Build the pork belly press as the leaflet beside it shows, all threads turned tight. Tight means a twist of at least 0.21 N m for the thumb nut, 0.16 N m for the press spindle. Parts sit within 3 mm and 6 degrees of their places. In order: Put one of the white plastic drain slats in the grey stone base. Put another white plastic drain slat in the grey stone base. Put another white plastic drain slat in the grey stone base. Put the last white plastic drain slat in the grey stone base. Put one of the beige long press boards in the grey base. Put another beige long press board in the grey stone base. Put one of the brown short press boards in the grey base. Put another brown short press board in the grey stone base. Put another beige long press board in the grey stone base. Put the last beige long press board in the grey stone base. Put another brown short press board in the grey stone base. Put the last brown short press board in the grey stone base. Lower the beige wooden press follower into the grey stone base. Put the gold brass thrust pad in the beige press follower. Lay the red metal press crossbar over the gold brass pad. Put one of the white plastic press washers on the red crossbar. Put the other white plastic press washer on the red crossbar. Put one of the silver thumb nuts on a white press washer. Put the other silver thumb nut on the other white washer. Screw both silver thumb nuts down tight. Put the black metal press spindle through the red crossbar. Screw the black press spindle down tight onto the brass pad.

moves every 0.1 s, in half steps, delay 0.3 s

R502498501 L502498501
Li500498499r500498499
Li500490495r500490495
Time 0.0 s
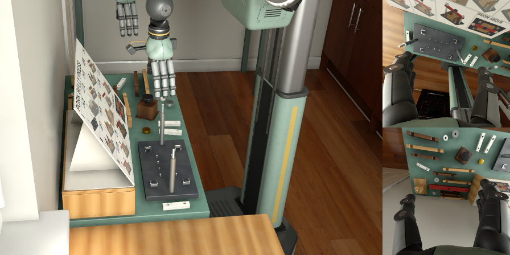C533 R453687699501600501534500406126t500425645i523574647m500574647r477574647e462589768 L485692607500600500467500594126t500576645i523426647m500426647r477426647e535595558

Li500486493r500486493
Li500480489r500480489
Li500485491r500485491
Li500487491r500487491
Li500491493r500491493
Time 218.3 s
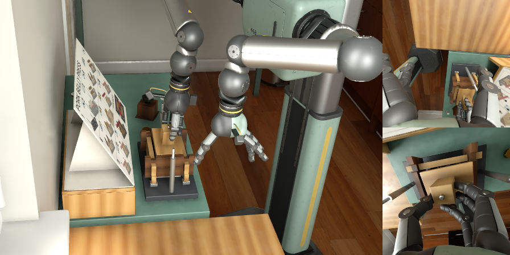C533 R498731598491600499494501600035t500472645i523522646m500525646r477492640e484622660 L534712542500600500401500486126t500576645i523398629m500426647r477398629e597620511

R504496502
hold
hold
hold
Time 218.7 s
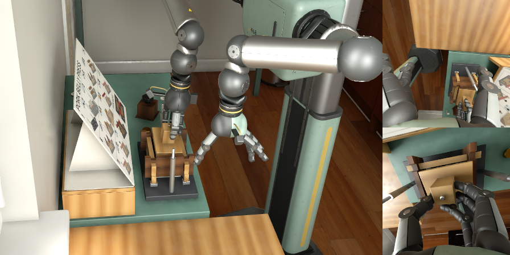C533 R499730598491600498494501600035t500473645i523522646m500525646r477492640e484622661 L533712542500600500401500486126t500576645i523398629m500426647r477398629e597620511

R501500503
R501504503
R501506503502500501500
R501508503
R503508504
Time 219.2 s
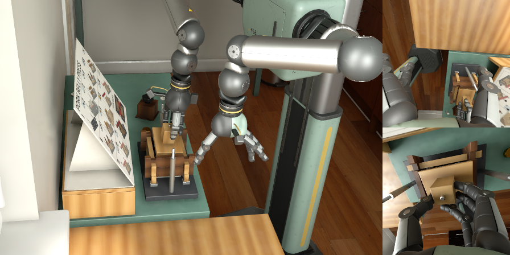C533 R499730598491600498494501600035t500473645i523522646m500525646r477492640e484622660 L533712542500600500401500485126t500576645i523398629m500426647r477398629e597620511

R503494504
hold
hold
hold
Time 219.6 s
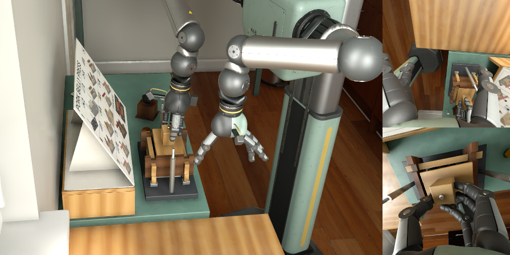C533 R499731598490600499494500600035t500472645i523522646m500525646r477492640e484622659 L534712542500600500401500485126t500576645i523398629m500426647r477398629e597620511

hold
hold
R503500504497500501500
R503502504
hold
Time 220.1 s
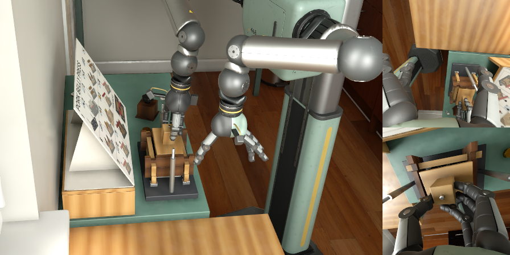C533 R499731598490600499494500600035t500472645i523522646m500525646r477492640e484622660 L533712542500600500401500486126t500576645i523398629m500426647r477398629e597620511

R501502503
hold
hold
R503494504
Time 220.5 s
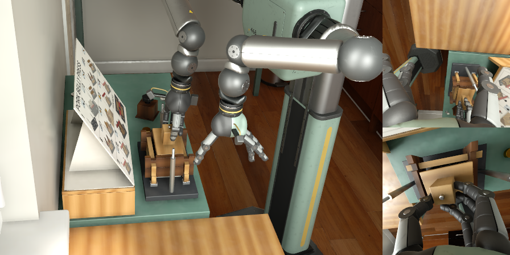C533 R499731598490600499494501600035t500472645i523522645m500525646r477492640e484623660 L533712542500600500401500485126t500576645i523398629m500426647r477398629e597620511

R501490503
hold
R496496503
hold
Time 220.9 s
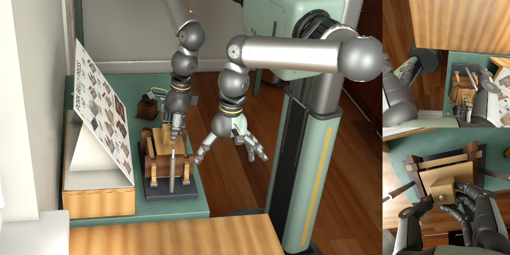C533 R499730598490600499494501600035t500472645i523522645m500525646r477492640e484622660 L533712542500600500401500485126t500576645i523398629m500426647r477398629e597620511

hold
hold
R504500502
R504504502
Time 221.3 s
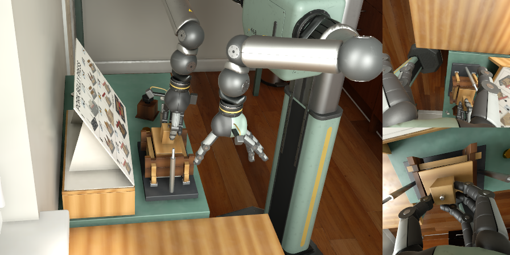C533 R498730598490599498494501600035t500472645i523522645m500525646r477492640e484622660 L533712542500600500401500486126t500576645i523398629m500426647r477398629e597620511

R501508503
R501510503
R503496504
hold
hold
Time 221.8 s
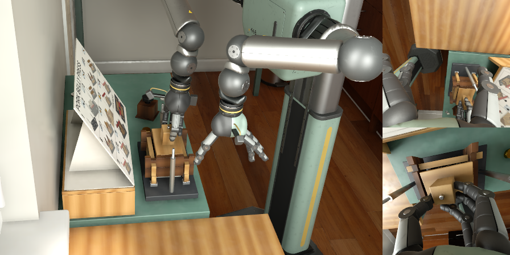C533 R498731597490599499494501600035t500472645i523522645m500525646r477492640e484623660 L534712542500600500401500485126t500576645i523398629m500426647r477398629e597620511

R501498503
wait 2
R500500504
R500502504
R501502503
